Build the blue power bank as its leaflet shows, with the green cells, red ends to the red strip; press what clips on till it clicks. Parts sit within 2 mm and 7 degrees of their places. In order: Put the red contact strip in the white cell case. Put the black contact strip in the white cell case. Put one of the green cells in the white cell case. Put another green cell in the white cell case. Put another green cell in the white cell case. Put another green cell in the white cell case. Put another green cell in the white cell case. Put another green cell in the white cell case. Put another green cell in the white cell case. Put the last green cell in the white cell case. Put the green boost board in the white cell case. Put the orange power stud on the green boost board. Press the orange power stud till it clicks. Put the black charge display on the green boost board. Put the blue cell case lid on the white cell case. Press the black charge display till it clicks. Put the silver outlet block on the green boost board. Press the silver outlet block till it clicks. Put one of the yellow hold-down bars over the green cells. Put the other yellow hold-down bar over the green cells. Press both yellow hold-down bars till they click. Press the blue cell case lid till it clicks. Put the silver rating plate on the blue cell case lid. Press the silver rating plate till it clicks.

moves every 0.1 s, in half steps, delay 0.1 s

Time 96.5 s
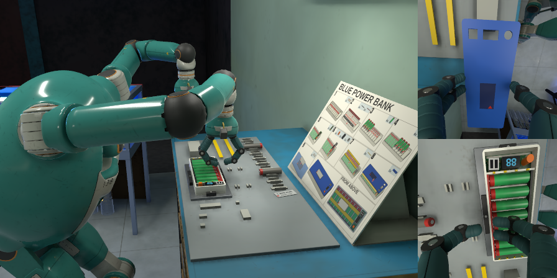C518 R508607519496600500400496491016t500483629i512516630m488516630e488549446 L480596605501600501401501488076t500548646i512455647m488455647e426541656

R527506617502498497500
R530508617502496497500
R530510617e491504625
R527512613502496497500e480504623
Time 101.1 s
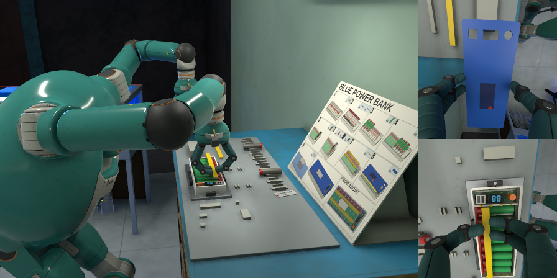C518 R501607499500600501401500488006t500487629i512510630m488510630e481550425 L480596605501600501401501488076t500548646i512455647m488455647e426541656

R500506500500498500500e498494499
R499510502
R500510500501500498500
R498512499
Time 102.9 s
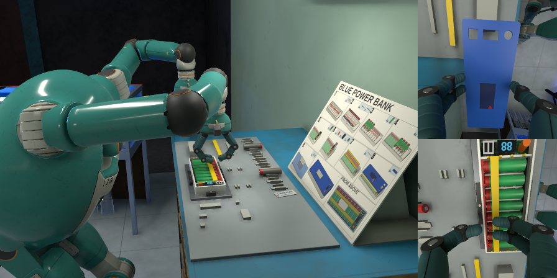C518 R503606523499600501401499487016t500483629i512516631m488515630e489549451 L480597605501600501401501488076t500548646i512455647m488455647e426541656

R510506611
R509514608
R511516605
R508522584
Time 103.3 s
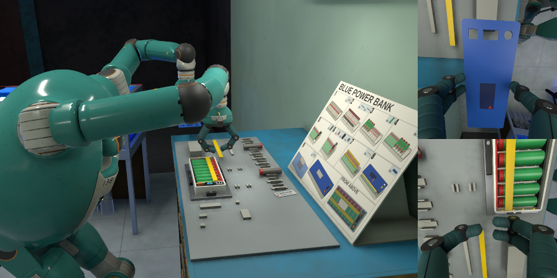C518 R505609550498600501401498487016t500483629i512516631m488516630e488551476 L480596605501600501401501488076t500548646i512455647m488455647e426540656

R505524555500500500500e487508561
R503514525
hold
hold
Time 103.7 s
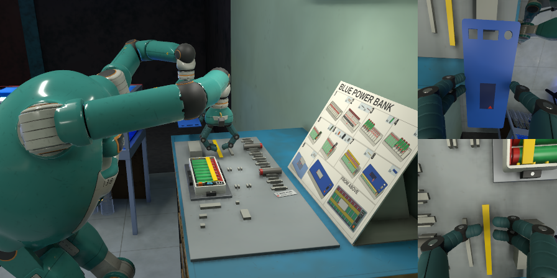C518 R505612558498600500401498487016t500483629i512516631m488516630e487553484 L480596605501600501401501488076t500548646i512455647m488455647e426541656

R501500498
R501502498
R501510498
R501518498
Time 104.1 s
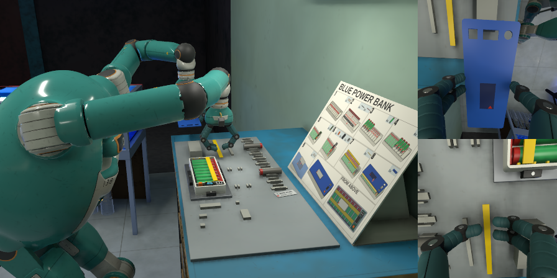C518 R506612557498600501401498487016t500483629i512516631m488516630e487553484 L480596605501600501401501488076t500548646i512455647m488455647e426541656

R501518498
R500516500
hold
R500502500
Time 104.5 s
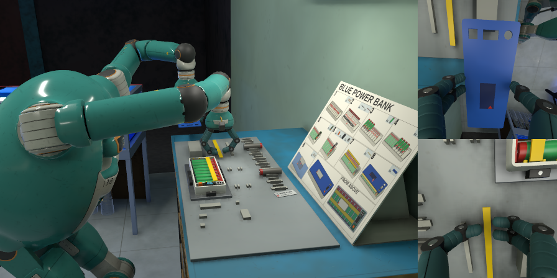C518 R506616557498600501401498487016t500483629i512516631m488516630e487555484 L480596605501600501401501488076t500548646i512455647m488455647e426541656

hold
hold
Rt500506500i500495500m500496500
hold
Ri500495500m500496500
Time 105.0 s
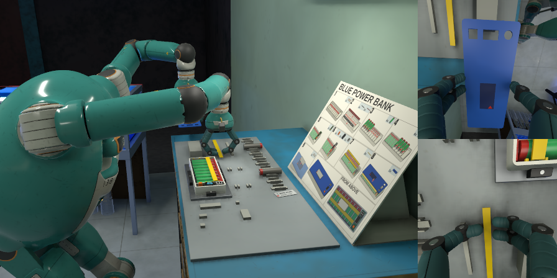C518 R506616557498600501401498487009t500487629i512513631m488513630e487555484 L480596605501600501401501488076t500548646i512455647m488455647e426541656

Rt500504500i500495500m500495500
Rt500498500i500499500
Rt500499499i500499499m500500499
Rt500502497i500498498m500499498
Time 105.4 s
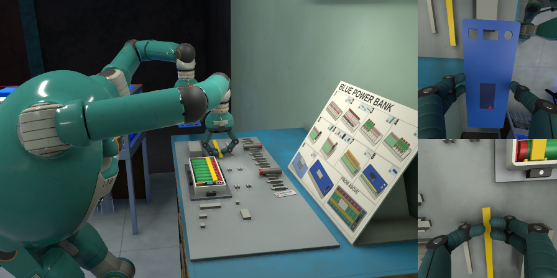C518 R506616557498600501401498487007t500487630i512511631m488510631e487555484 L480596605501600501401501488076t500548646i512455647m488455647e426541656

Ri500498498m500499498
R500498500t500504498i500497499m500497499
R500496500
R498482492i500496499
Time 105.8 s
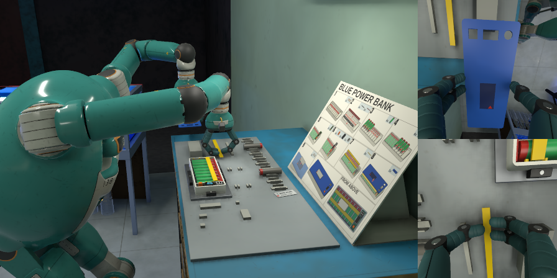C518 R506615557498600501401498487006t500487629i512511631m488511630e487555484 L480596605501600501401501488076t500548646i512455647m488455647e426541656

R494460480
R488450452
R481454419
R475464394e509472389
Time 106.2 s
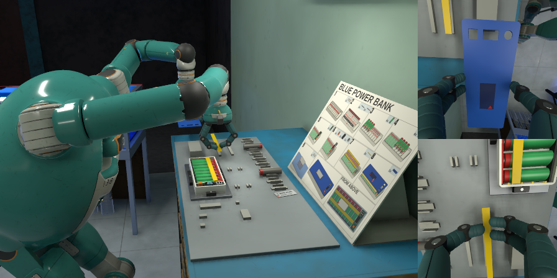C518 R503606547499600501401499487006t500487629i512511631m488511630e489550472 L480596605501600501401501488076t500548646i512455647m488455647e426541656

R472474385
R471484382
R473494383
R473502383e476500382
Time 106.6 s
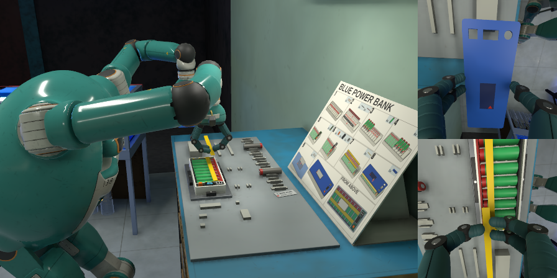C518 R498602521500600501401500487006t500487629i512511631m488511630e488547446 L480596605501600501401501488076t500548646i512455647m488455647e426541656

R471510382e466500386
R475520398e466510402
R483528430e474516433
R492524461e483508463
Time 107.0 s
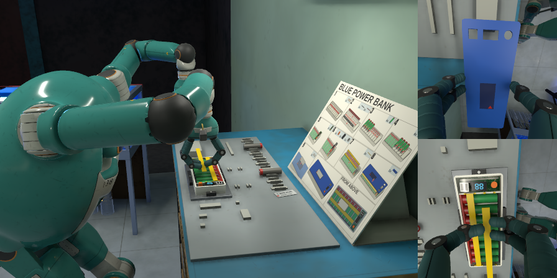C518 R493606500500600501401500487006t500487629i512511631m488511630e481549425 L480596605501600501401501488076t500548646i512455647m488455647e426541656

R495512485e494506487
Re499502497
hold
hold
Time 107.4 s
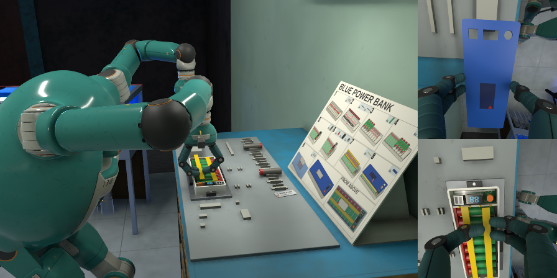C518 R492607498499600501401499487006t500487629i512511631m488511630e480549423 L480596605501600501401501488076t500548646i512455647m488455647e426541656

hold
R503504499
R503508499501500498500
R501510498
R500508500
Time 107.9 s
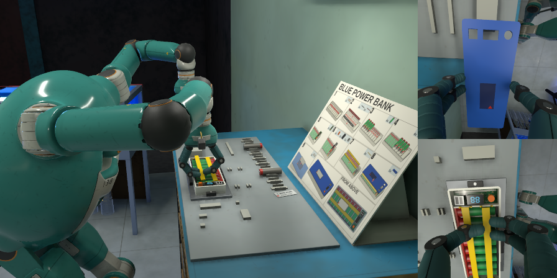C518 R493609498500600501401500487006t500487629i512511631m488511630e480550423 L480596605501600501401501488076t500548646i512455647m488455647e426541656

R500504500
R500502500
hold
hold
R500498500t500503499i500497498m500498499
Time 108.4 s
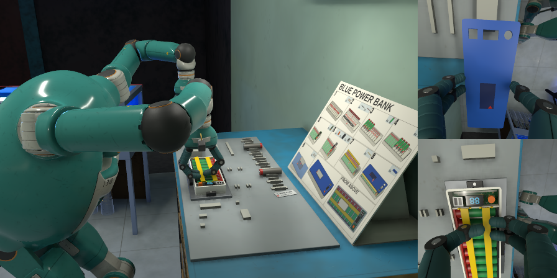C518 R493609498500600501401500487006t500487629i512511631m488511630e480551423 L480596605501600501401501488076t500548646i512455647m488455647e426541656

Rt500501500i500499500m500499500
R500496500t500499500i500501500m500501500
R500496500t500498500i500503500m500503500
R500494500t500496500i500504500m500504500
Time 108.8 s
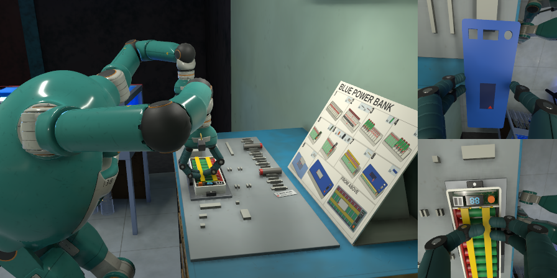C518 R493609498500600501401500487007t500487630i512511631m488511630e480550423 L480596605501600501401501488076t500548646i512455647m488455647e426541656

R500492504t500494500i500508500m500507500
R506494528i500506500
R511498553
R513500565
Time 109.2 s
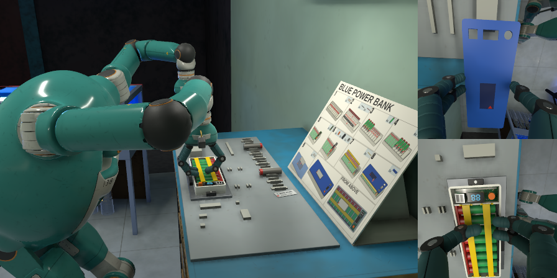C518 R493607502500600501401500487019t500481630i512518631m488517630e482550428 L480596605501600501401501488076t500548646i512455647m488455647e426541656

R510500561t500499500e522494562
R507504538500500500500
R502510511
R501518498
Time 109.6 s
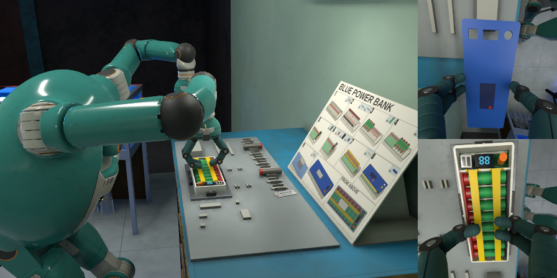C518 R495608512499600501401499487021t500480629i512518631m488518630e486550437 L480596605501600501401501488076t500548646i512455647m488455647e426540656

R501518498
R500522500
R498528499
R498528499
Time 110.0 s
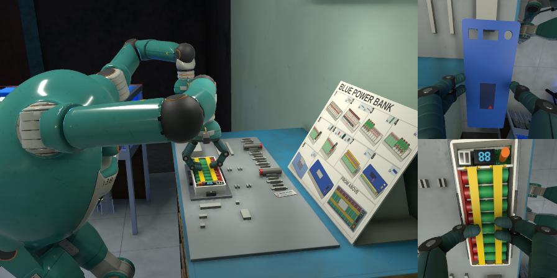C518 R495610512500600501401500487021t500480628i512519629m488518629e486551436 L480596605501600501401501488076t500548646i512455647m488455647e426540656

R501526498t500500502m500501502
Ri500500503m500501503
Rt500500503
R501522498t500494503i500507504m500507504 L503498495
R500506500t500484504i500517505m500518505 L508494469
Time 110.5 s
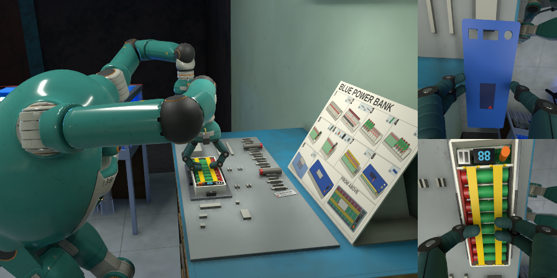C518 R495610512500600501401500487022t500480628i512519629m488519629e486551436 L480596604501600501401501488076t500548646i512455647m488455647e426540656

R505486496t500478507i500523507m500524507 L514490438
R536460481499494502500t500478506i500523506m500524506 L519492403
R570442462500490500500t500492502i500512502m500514502 L522498381
R596460450500490500500t500502499i500499499m500499499 L523502372
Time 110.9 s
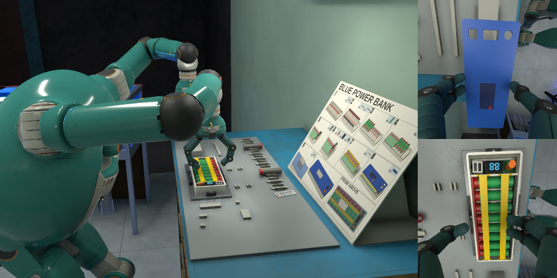C518 R506601507499600501402499482067t500459634i512542635m488543636e485548435 L484595582501600501401502488076t500548646i512455647m488455647e447538650

R612492444500490500500t500506498i500494498m500493498e496500488 L523504372501500503500
R617514440500492500500i500493499m500492499 L523506375e624488406
R617522440501492498500m500495499 L522506374e609484394
R613532442499492497500 L523506372e595488390
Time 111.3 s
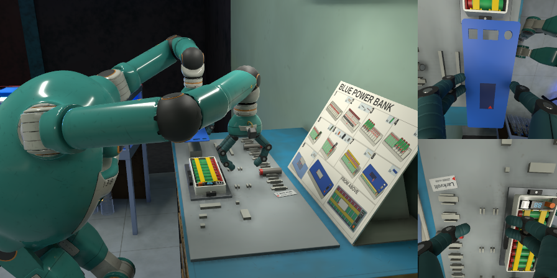C518 R528603496498600502403498477054t500464633i512535634m488535634e485550434 L489596557500600502401501488076t500548646i512455647m488455647e475535629

R607542445498490499500 L523512372e583494382
R586542458498490499500 L523512375
R559536471499492497500 L522512374
R529522485499494497500 L522514374
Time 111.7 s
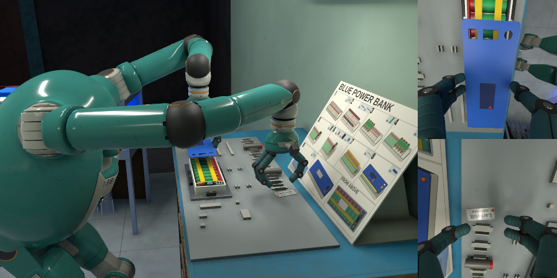C518 R546612486498600501404498471054t500464633i512534634m488535634e487556440 L494598530500600502401501488076t500548646i512455647m488455647e491535602

L521516378
L518520402e519510400
L513520432
L507510467
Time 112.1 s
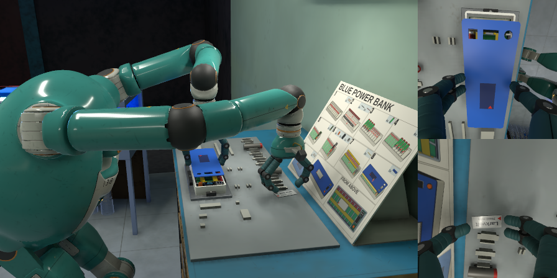C518 R548613485499600501405499469054t500464633i512534634m488534634e488556440 L498602508500600502401501488076t500548646i512455647m488455647e495538581

L503504492500500500500
hold
L499500502
R500502500
R502512501 L500506500
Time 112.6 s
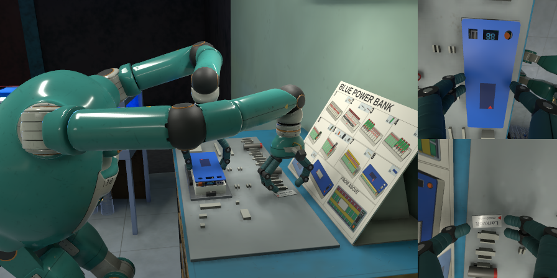C518 R548613486499600501405499469054t500464633i512534634m488534634e487556440 L498603507500600502401501488076t500548646i512455647m488455647e496538580

R501520503 L500512500
R501522503 L498514499
R499518502 L498512499
R500512500 L500508500
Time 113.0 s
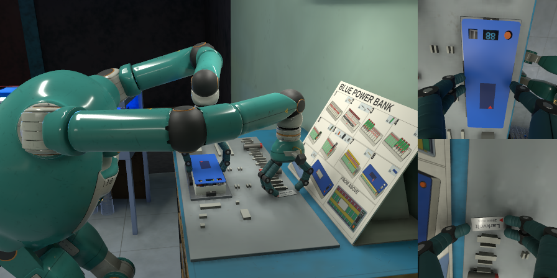C518 R548617486499600501405499469054t500464633i512534634m488534634e488558441 L498605507500600502401501488076t500548646i512455647m488455647e496539579

hold
Rt500501500
hold
Rt500501501 Lt500495500i500504499m500504499
Lt500498500i500501500m500501500
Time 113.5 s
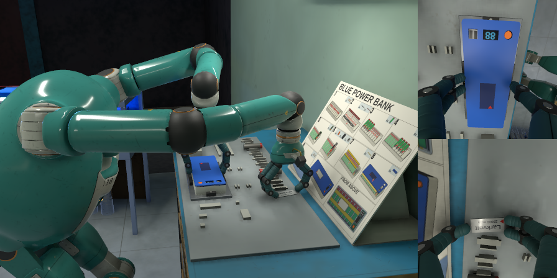C518 R548617486499600501405499469053t500464632i512534634m488534634e488558441 L498606507501600502401501488076t500548646i512455647m488455647e496540579

Lt500501500i500499500m500499500
Lt500502500i500498500m500498500
Lt500504500i500497500m500497500
Li500497500m500497500
Lt500502500i500497500m500497500
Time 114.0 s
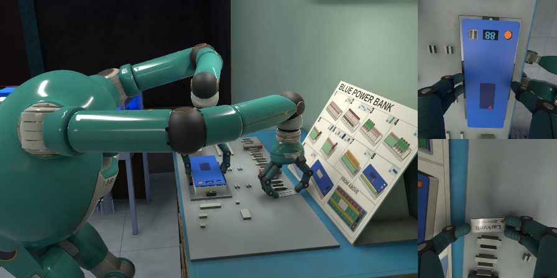C518 R548617486499600501405499469053t500465633i512535634m488534634e488558441 L498606507500600502401501488084t500552646i512451647m488451647e496540579

hold
Li500498500m500498500
hold
Ri500499500 L500498500
L500484500
L497470501
L474476500499498502500
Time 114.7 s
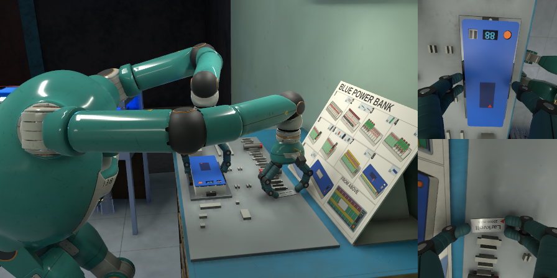C518 R548617486499600501405499469053t500465633i512535634m488534634e488558441 L497602507501600502401501488086t500552646i512449647m488449647e496538580

L450490501500498504500
L439498499498500506500
L442502498496500507500e497490505
L464508501e499498502
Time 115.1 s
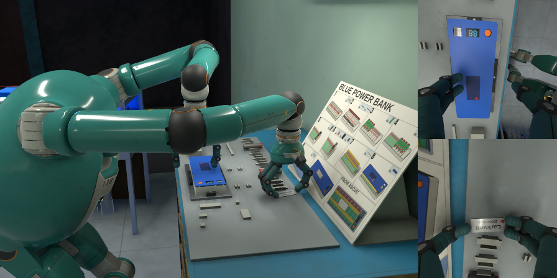C518 R548617486499600501405500469053t500465633i512535634m488534634e488558441 L487601507498600501401498487086t500552646i512449647m488449647e495536580

L490512501e501504498
L500516500
L500520500
L500526500
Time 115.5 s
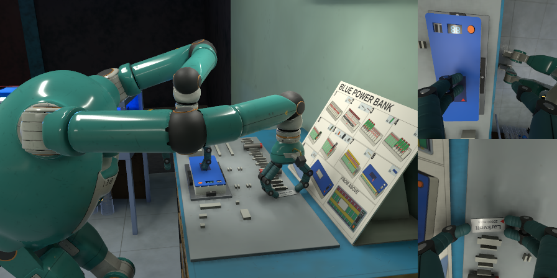C518 R548617486499600501405500470053t500465633i512535634m488534634e488558440 L484603507497600500401497487086t500552646i512449647m488449647e495537580

Ri500499500 L500530500
L502530501501502506500
Ri500501500
R500506500i500501500
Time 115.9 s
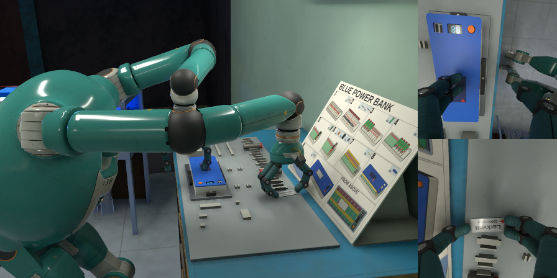C518 R548617486499600501405500470053t500464633i512534634m488534634e488558440 L484604507501600500401501487086t500552646i512449646m488449646e495536579

Rt500501500
Rt500505497i500496497m500496497
Rt500506497i500495497m500495497
Rt500505497 Li500499502m500499502
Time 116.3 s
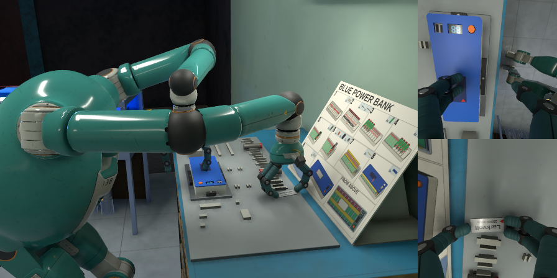C518 R547618486499600501405499470047t500467631i512532632m488532632e488559440 L484604507501600500401501487086t500552646i512450646m488450646e495536579

Rt500499500i500500499m500501499
Rt500500501m500499500
Rt500503501i500498500m500498500
Rt500504500i500497499m500497499 L502524501
R503498499t500504499 L502508501
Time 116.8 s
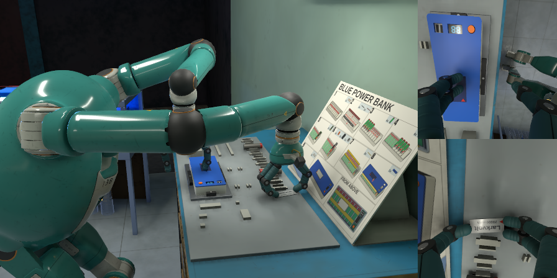C518 R547617486499600501405499469048t500467632i512532631m488532631e488559441 L484604507501600500401501487086t500552646i512449646m488449646e495536579

R500494500500504500500m500496498 L501490510i500499501
R492482505501526498500 L502474549i500499501m500499501
R477470514501550498500 L501462591499500502500i500500499m500500499
R448466529500566500500m500497499e492474476 L501466610e474482614
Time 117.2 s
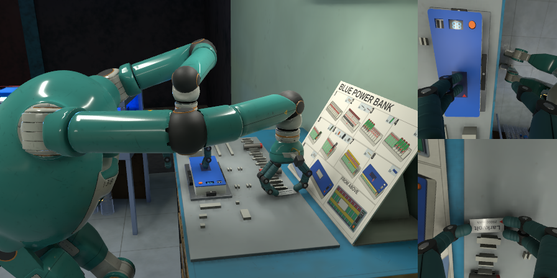C518 R546615487500600501402500482048t500467632i512531631m488531631e487557438 L484600513498600500401498487087t500552646i512448648m488448648e493535591

R424466541500576500500 L501476610i500501499e464486612
R407468549501580498500 L501482610502500501500
R395472556503578499500 L500484619503500499500
R387476561502578501500 L502486627502500497500
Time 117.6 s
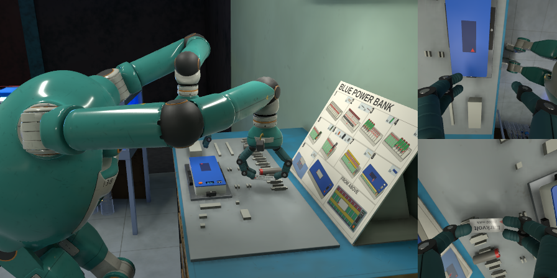C518 R529607496501600501407501537048t500467632i512531631m488531631e485551433 L484595538499600500401499487086t500552646i512449647m488449647e484534616

R383482563502578501500e497472508 L502488627e414506616
R389490562502580501500e503472518 L502496608501500498500e417506592
R401498555502584501500e504478527 L501506577501500498500e437508562
R420506544502582501500e506484528 L500510548
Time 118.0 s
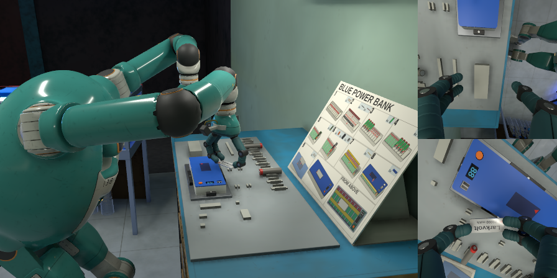C518 R505604509502600501444501583048t500467632i512531631m488531631e485546436 L484593563501600500401501487086t500552646i512449647m488449647e467535637

R449510527502570501500 L500506522503500499500
R475512513502552501500
R492508505502526501500
hold
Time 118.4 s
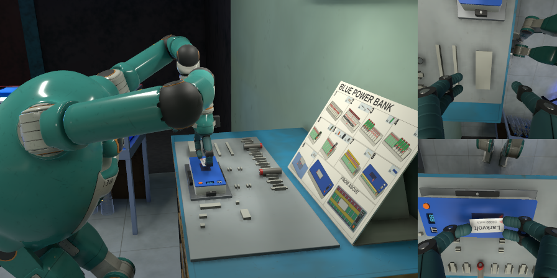C518 R495605514502600500486500599048t500467632i512531631m488531631e485545439 L484594568501600501401501487086t500552646i512449647m488449647e465536639

hold
R501506498498500506500
R501510498498500511500
R501512498
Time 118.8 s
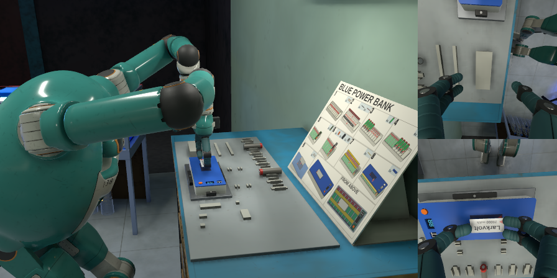C518 R495606514499600500487500599048t500467632i512531631m488531631e486546439 L484594568501600501401501487086t500552646i512449647m488449647e465536639

R501510498
R500506500
Rt500505497i500497499
hold
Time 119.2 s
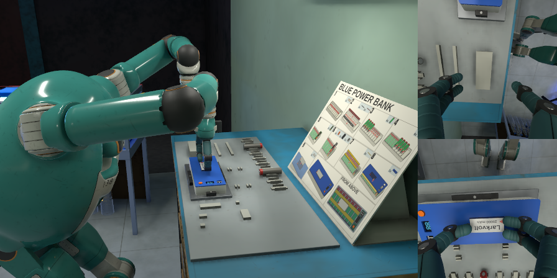C518 R495608514497600499487500599048t500467632i512531631m488531631e486547439 L484594568501600501401501487086t500552646i512449647m488449647e465536639

hold
R500498500t500502499i500498500m500498500
Rt500500501i500499500m500499500
R500498500t500498503i500501501m500501501
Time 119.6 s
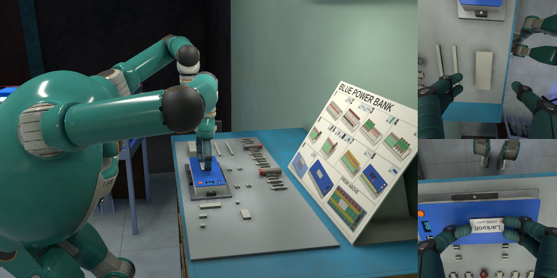C518 R495608514497600499487500599048t500467631i512532631m488532631e486547439 L484594568501600501401501487086t500552646i512449647m488449647e465536639

R500496500t500498504i500503503m500503503
R500488500t500499501i500504504m500504504
R499480497
R501486484496500500500
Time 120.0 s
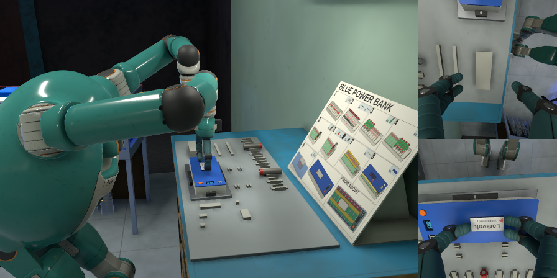C518 R495606514498600499487500599053t500465634i512535634m488535634e486545439 L484594568501600501401501487086t500552646i512449647m488449647e465536639

R502496471492500497500t500499500
R504500464491500496500
R503500466491500496500t500499501
R501506479t500499501
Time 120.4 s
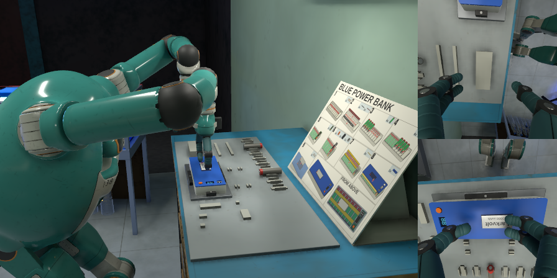C518 R496605508500600494487506599054t500464633i512536635m488536635e484544436 L484594567501600501401501487086t500552646i512449647m488449647e465536639

R500512493
R501516498 L502500501
R500516500e501500503
R501520498
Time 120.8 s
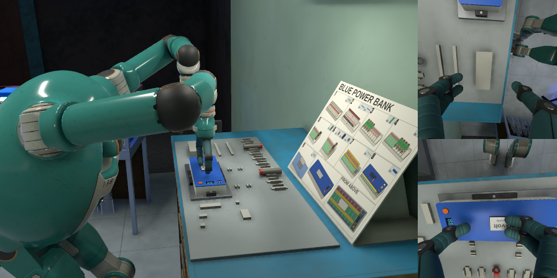C518 R496606506500600493487507599054t500464634i512535634m488535634e484544435 L485594568501600501401501487086t500552646i512449647m488449647e465536639

R501526498m500501502
Ri500502503
Ri500504504m500504504
R502520494494500501500
